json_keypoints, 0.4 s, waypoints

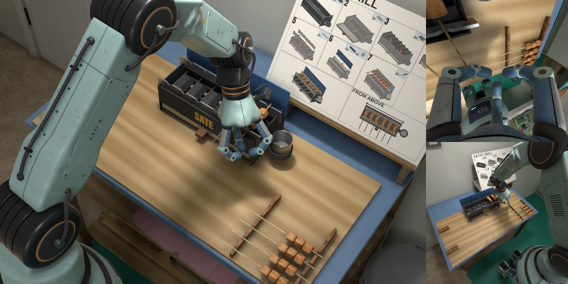R 428 -131 144, -25 -34 -91, -59 -68 42, 21, tips 0 -18 133, 16 9 133, -16 9 133. Base. Camera -260 -525 1242, 49 34 -80, 58 -82 0
{"arm": {"points": [458.1, -89.6, 253.1, 440.5, -116.6, 135.6, 416.0, -144.9, 153.1], "thumb": [0.0, -18.5, 132.9], "index": [16.5, 9.4, 132.9], "middle": [-16.3, 9.2, 132.7]}, "base": [0.0, 0.0, 0.000]}

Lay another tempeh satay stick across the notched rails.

{"arm": {"points": [445.9, -162.7, 238.8, 418.7, -178.6, 121.1, 384.2, -194.3, 138.6], "thumb": [0.0, -18.6, 132.9], "index": [16.6, 9.4, 132.8], "middle": [-16.9, 9.1, 132.7]}}
